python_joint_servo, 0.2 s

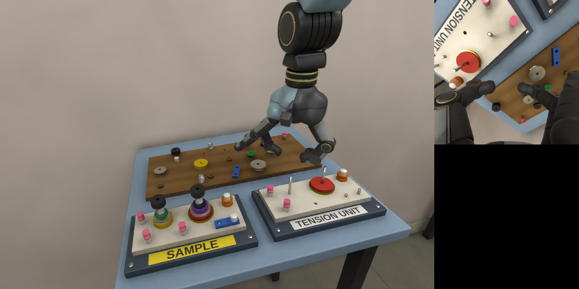R joints 26 25 -2 124 4 29 -44, 534 -238 63, 4 1 -100, 97 22 4, 42, tips 0 -33 157, 30 122 159, 0 31 160, -30 122 159. Torso joints 524. Base. Camera 306 201 382, 64 -59 -50, -71 -70 -8
arm.servo_j([0.449, 0.443, -0.033, 2.170, 0.076, 0.502, -0.770])
arm.gripper.move(0.042)
arm.move_thumb(0.000, -0.033, 0.157)
arm.move_index(0.030, 0.122, 0.159)
arm.move_middle(0.000, 0.031, 0.160)
arm.move_ring(-0.030, 0.122, 0.159)
torso.move(0.524)
base.move(0.000, 0.000, 0.000)

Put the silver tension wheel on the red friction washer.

arm.servo_j([0.377, 0.497, -0.042, 2.089, 0.065, 0.529, -0.694])
arm.move_thumb(0.000, -0.034, 0.158)
arm.move_index(0.030, 0.126, 0.155)
arm.move_ring(-0.030, 0.125, 0.157)
